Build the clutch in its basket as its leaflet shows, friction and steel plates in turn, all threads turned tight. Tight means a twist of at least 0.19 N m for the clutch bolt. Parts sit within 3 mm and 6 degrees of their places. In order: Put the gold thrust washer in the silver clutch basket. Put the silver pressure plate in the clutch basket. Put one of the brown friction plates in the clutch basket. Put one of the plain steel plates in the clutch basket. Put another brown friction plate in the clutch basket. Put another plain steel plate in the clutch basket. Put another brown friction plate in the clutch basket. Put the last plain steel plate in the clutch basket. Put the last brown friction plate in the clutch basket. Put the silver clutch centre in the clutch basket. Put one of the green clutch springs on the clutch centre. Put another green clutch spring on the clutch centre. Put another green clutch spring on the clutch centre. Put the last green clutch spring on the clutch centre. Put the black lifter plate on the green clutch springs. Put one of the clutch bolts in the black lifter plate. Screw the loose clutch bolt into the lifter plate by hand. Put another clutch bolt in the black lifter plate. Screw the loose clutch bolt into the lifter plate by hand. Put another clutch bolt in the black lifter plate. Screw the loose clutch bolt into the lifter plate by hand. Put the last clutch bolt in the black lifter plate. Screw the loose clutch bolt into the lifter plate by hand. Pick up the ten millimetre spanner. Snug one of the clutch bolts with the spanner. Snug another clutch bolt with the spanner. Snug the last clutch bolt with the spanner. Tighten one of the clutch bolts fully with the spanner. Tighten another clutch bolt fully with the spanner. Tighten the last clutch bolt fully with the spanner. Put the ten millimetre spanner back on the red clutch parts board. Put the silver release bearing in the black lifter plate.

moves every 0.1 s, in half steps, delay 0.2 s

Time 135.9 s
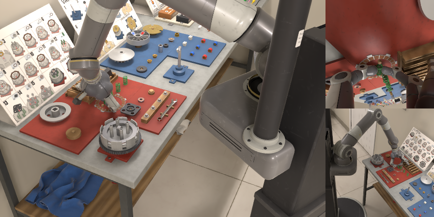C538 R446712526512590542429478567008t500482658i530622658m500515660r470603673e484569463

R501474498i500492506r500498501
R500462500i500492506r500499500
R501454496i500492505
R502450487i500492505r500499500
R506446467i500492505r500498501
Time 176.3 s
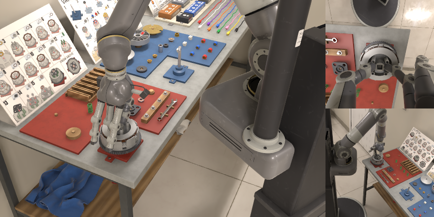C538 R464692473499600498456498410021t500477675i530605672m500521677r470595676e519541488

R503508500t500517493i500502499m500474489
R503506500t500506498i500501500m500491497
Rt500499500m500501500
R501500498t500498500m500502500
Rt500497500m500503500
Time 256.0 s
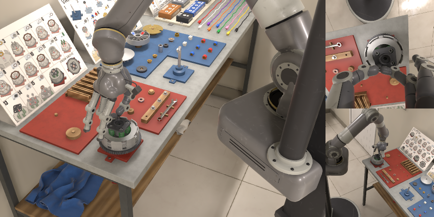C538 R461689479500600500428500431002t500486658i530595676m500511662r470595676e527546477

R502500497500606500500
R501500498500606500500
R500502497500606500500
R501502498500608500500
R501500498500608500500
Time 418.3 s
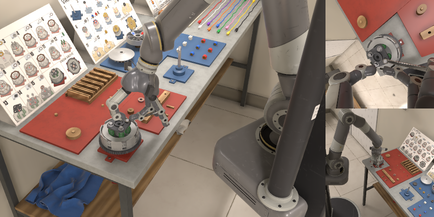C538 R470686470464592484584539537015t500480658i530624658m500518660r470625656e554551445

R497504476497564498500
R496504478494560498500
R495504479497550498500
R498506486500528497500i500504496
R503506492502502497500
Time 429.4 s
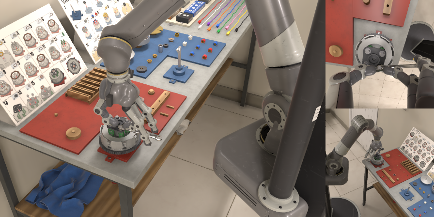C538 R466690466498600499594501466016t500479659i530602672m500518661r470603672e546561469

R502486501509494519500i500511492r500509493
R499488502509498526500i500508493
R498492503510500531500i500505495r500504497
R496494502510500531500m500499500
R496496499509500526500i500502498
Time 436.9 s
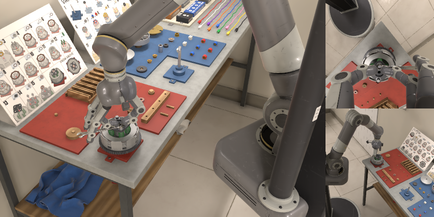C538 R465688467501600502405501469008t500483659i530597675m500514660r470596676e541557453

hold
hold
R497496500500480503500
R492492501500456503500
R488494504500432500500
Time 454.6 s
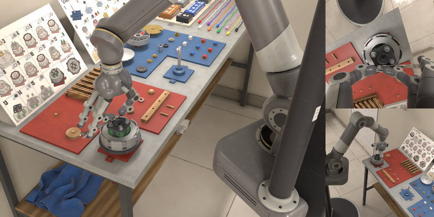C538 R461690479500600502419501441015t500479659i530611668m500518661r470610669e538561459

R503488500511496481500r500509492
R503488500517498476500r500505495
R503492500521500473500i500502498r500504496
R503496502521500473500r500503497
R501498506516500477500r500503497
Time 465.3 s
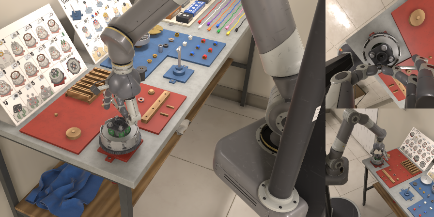C538 R470688475501600499453501588008t500483659i530595676m500514661r470602674e540556446

hold
R500502500
R500504500
R500504500
R500502500
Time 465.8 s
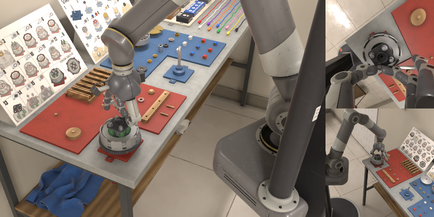C538 R470689475501600499453501588008t500483659i530595676m500514661r470602674e540557447

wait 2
Rt500511493m500482489r500503498
Rt500501500m500499500r500501500
Rt500498500m500501500
Rt500497500m500503500
Rt500496500m500504500
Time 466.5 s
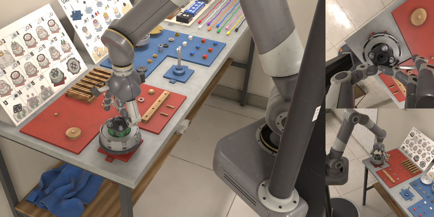C538 R470690475501600499453501588008t500483659i530595676m500514661r470601675e539557447

Ri500509496m500503500r500507496
Rt500499499i500517491r500513491
Ri500520488m500500499r500511492
R500496500497498498500t500501499i500519487r500510493
R500490500491494496500i500513490r500511491
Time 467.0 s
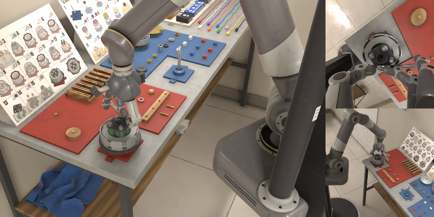C538 R470690475501600499453501588015t500479659i530603673m500518661r470608670e539557447

R500488500485492494500i500509493r500510492
R501488498478496489500i500505496r500507494
R501490496472500485500
R501494496470500484500i500501499r500501499
R504498498473500486500e464528531
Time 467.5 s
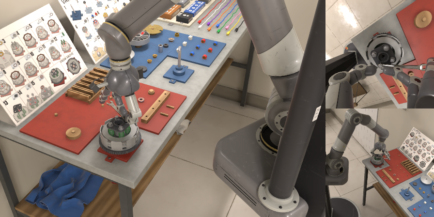C538 R470687474507599489449513585014t500480658i530624658m500518660r470624658e537558450

R506500499479500488500r500502498
R514500505487504491500i500502498
R525500513493514495500
R534500512498536499500r500503497
R530500502501568498500i500502498
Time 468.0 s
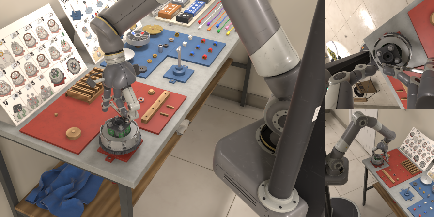C538 R472686474519593468454537580014t500480658i530623659m500518660r470623659e530564458

R528502495501588496500
R532502493499596494500i500503498
R528500488498600496500i500503497
R522502483498602496500i500503497
R520502482497604493500
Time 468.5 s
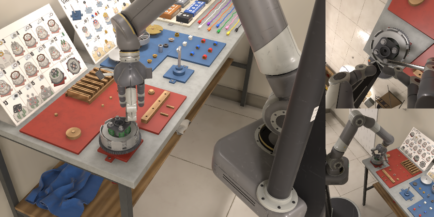C538 R475686472500593462499538593014t500480658i530623658m500518660r470623659e538559455

R518500478496606495500i500503496
R513500475496606495500i500504496
R512502472496608495500i500505495
R509502470496604495500i500507494
R509500467493598495500
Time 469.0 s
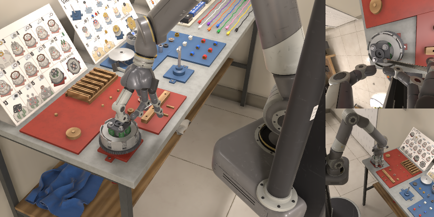C538 R472686470474592471561539569014t500480658i530621659m500518660r470623659e548553448

R505502465493590495500
R505504465496576495500
R504506463498564496500
R502506462501558496500
R499508463501554496500
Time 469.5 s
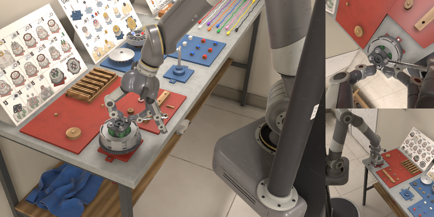C538 R469685470461591491590540514014t500480658i530622659m500518660r470623659e556551441

R497508463501544496500i500507494
R496510468503536495500
R496510468505526493500i500508492
R496510468504516491500i500508492
R495512469501512491500i500510491
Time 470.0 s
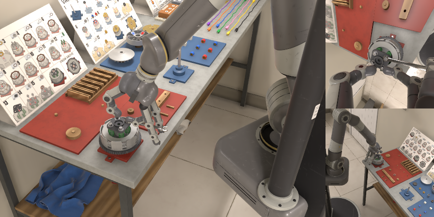C538 R467685470459591506587542474014t500480658i530622659m500518660r470623659e558550437

R494510471i500512489
hold
R496510470i500510490
hold
Ri500510490
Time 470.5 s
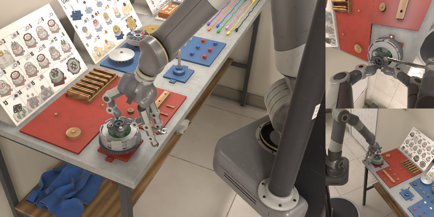C538 R467685469460591509587541471014t500480658i530623659m500518660r470623659e557550436

R497508473499512494500i500511489
R497508473499516494500
R495510472499518494500e481502472
R495510469499516494500i500511488e479504471
Ri500512488e481504474
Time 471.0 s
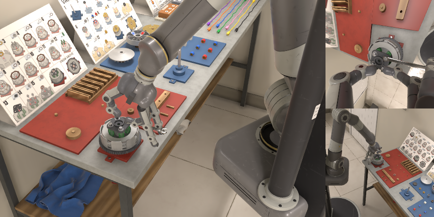C538 R467685470460591510586541470014t500480658i530623659m500518660r470623659e557550436

Ri500512487
Ri500514485
hold
R495510472i500514484
R499510487500504493500i500513486
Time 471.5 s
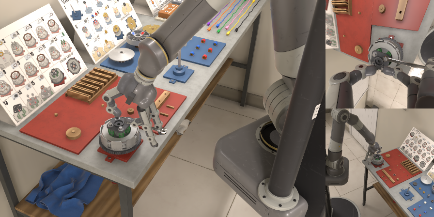C538 R467685470460591511586541470014t500480658i530624658m500518660r470623659e557550434

R504510505503492492500i500513486
R508508520503488490500i500512487
R509506529496496488500i500509489
R507504525492500480500i500495505
R508504513491502471500i500491510
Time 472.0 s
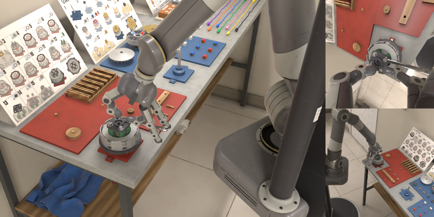C538 R468686472463593508591537483014t500480658i530635646m500518660r470623659e555550435

R507506505492504467500
R506508499494504467500i500497503
R502506497496502478500i500498502
hold
hold
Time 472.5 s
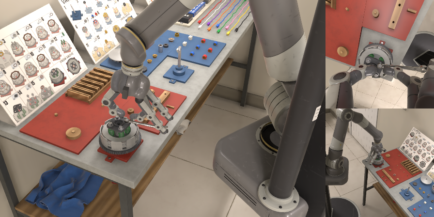C538 R470688474489599502597511480014t500480658i530626656m500518660r470623659e543554435

hold
R499506502500504497500
R499512502498508496500
R499510502500506497500
R502506501t500504500m500496500r500502498
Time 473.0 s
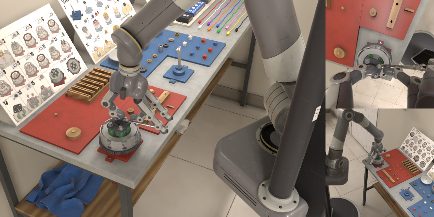C538 R470689474492600502597508478014t500480658i530625657m500518660r470623659e541555435

R501504498t500505500m500495500
R502502501m500495500
Rt500499500m500495500
Rt500506496i500498502m500488494r500501499
Rt500514491i500495505m500477485r500498502
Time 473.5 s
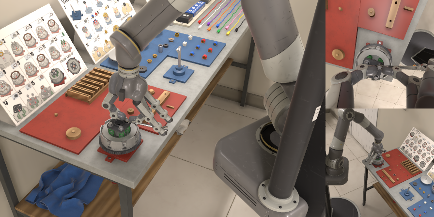C538 R470690474493600502597507476009t500482659i530625657m500515661r470622660e539556434

Rt500521485i500491508m500470476r500494505
Ri500491507r500492506
Rt500523485i500492506m500468476r500492506
Ri500492506r500493505
Ri500492505r500493505
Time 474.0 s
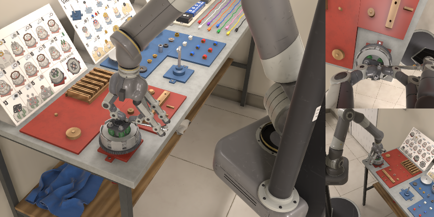C538 R470690474493600502597507476008t500482658i530616665m500514660r470614666e539556434

R500500500496500495500i500492505r500494504
R499500502494500488500
R499498502i500494504m500467475r500499500
R500496500498500496500i500494503r500499500
R500494500r500498501
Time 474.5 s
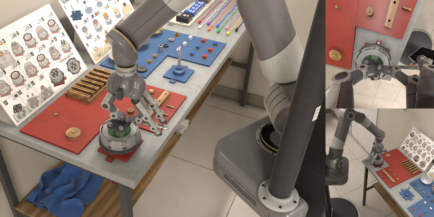C538 R470690474498600499597502476008t500483659i530605671m500514661r470606672e536557435

R500492500i500498501r500495503
R500488500i500497501r500494503
R502488501
R500492500
Ri500497501m500467474r500497501
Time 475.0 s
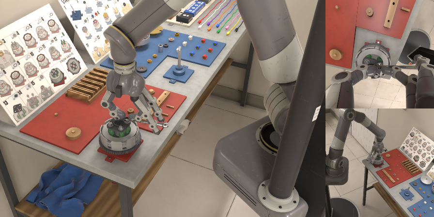C538 R470687474499600499597501476008t500483659i530599675m500514661r470600674e537557435

hold
Rr500497501
R502498501
R502488501
R502476501500498500500
R510472510500486500500
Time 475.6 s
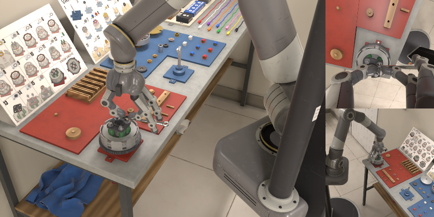C538 R470687475499600499597501476008t500483659i530595676m500514661r470595676e537557435

R523478523503470500500
R539500542504446498500
R553522557503426495500
R558532563503420495500
R560534564503418495500
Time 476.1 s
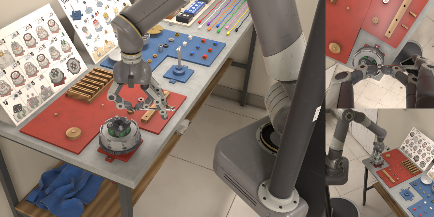C538 R477683481500600501600500508008t500483659i530595676m500514661r470595676e543554437

R559532562502418494500
R558534561502420494500
R549538552502432494500
R538544539502448494500
R523550523502468497500
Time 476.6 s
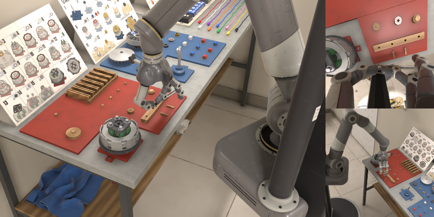C538 R493693499503600504565495576008t500483659i530595676m500514661r470595676e543555446

R512554511501486498500
R505554503
R500550500
R500534500502500501500
R500518500t500517489m500473482r500499500
